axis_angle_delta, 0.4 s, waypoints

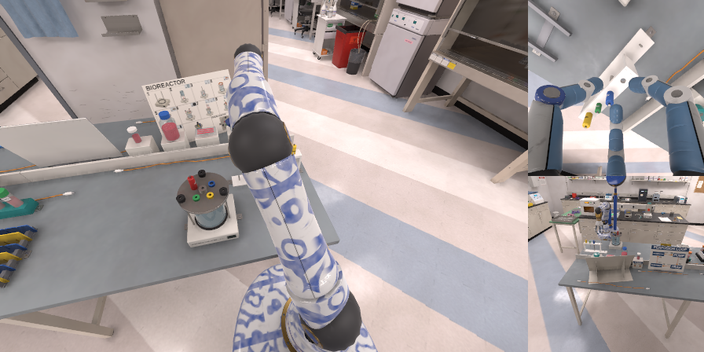R 578 57 247, -1 1 -100, 98 19 -1, 36, tips 0 -26 146, 22 13 146, -22 13 147. Base. Head -12 48. Camera 17 135 690, 66 -14 -74, -21 -98 0

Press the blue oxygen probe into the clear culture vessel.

position: 4.0 -6.9 -4.0; rotation: -0.01 -0.06 1.00 7.9; gripper: 3.6; thumb: 0.0 0.0 0.0; index: 0.0 0.0 0.0; middle: 0.0 0.0 0.0
